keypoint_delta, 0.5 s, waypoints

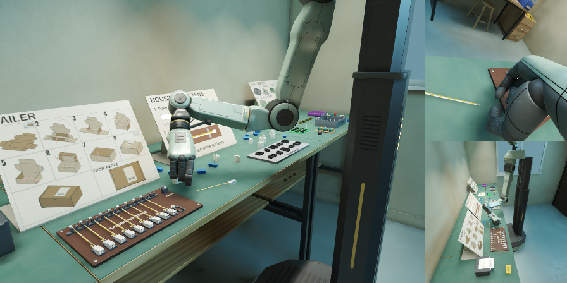R -83 346 788, 0 100 -2, 8 -2 -100, 5, tips 22 39 129, 24 74 131, 8 53 89, -14 48 80. Base. Camera 1157, 0 26 96, 100 2 0

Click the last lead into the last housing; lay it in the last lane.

R494506498498501494506501505t500500500i500500500m500500500r500500500 B500500500
